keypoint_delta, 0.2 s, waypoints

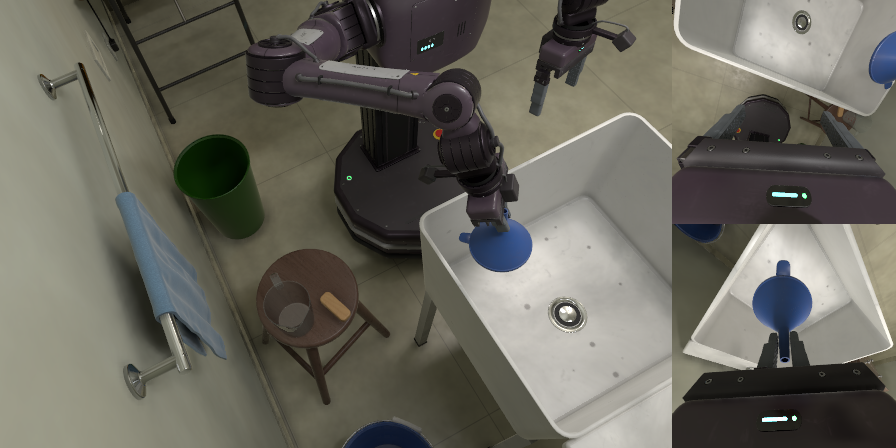R 209 828 426, 40 91 -11, 23 2 97, 17. L 341 811 684, -1 98 -20, -72 -14 -67, 110. Camera 1823, -9 88 46, 99 10 0

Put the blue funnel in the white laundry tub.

R612579535503502526489502494
